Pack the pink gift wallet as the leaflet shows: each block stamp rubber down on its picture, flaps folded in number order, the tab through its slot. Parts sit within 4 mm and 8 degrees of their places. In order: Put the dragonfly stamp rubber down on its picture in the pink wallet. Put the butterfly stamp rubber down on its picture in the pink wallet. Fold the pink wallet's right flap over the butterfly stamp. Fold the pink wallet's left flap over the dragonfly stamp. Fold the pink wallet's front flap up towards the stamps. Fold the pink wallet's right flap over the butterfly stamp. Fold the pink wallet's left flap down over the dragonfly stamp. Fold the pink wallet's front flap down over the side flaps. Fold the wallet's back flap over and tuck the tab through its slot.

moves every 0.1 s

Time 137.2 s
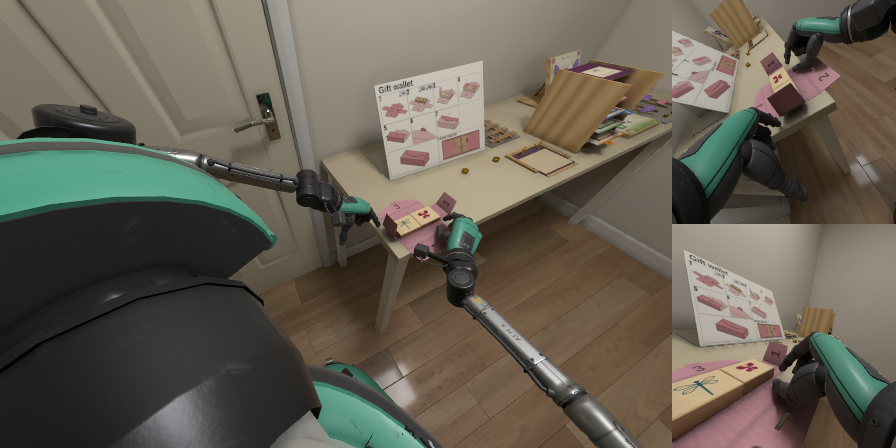C549 R565624352499562578559438551005t516532624i516562625m506544575r491540566l478539560e574585225 L507623350512599494412507453072t515512623i515394624m507457574r490459566l478461559e410535325 E545545

L505504478502496490500
L510503482501497493500
Rt497493502 L512502487501498495500
L513501494
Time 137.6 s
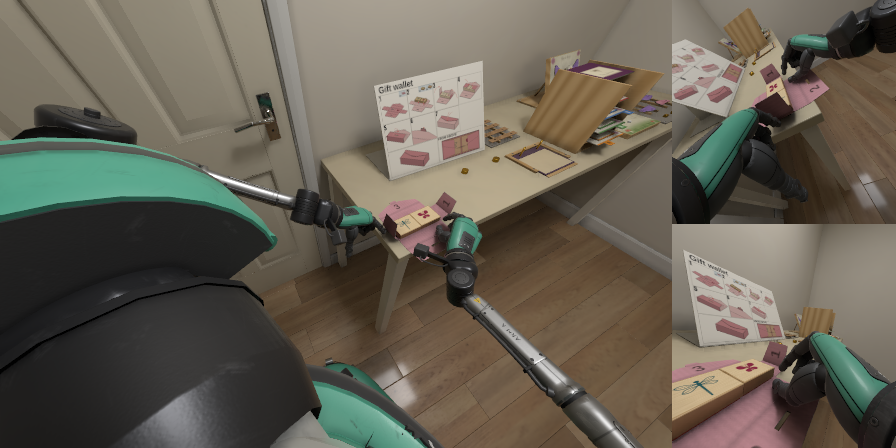C549 R565624352499562578559438551005t516532624i516562625m506544575r491540566l478539560e574585225 L511624343521598496415516450072t515512623i515394624m507457574r490459566l478461559e409535324 E545545

L512500498
L511500502
L510500504
L508500504
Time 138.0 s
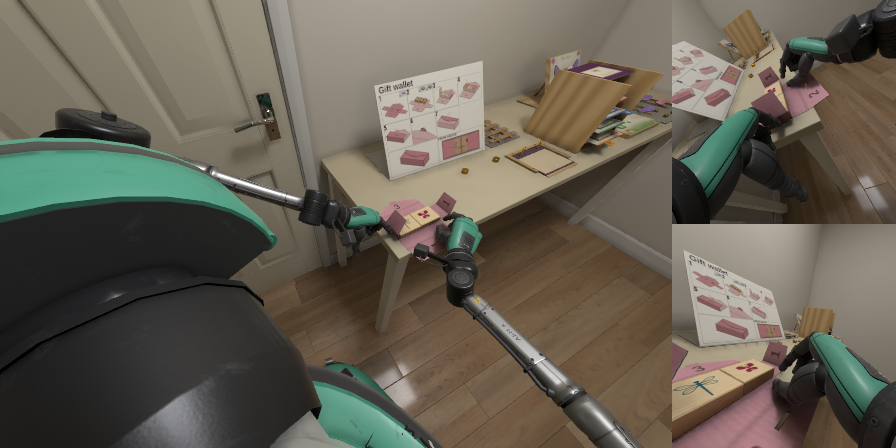C549 R565624352499562578559438551005t516533624i516562625m506544575r491540566l478539560e574585225 L516624344521598496415516450072t515512623i515394624m507457574r490459566l478461559e412538326 E545545

L506499503
Rt497492501 L504500502
L503500502
hold
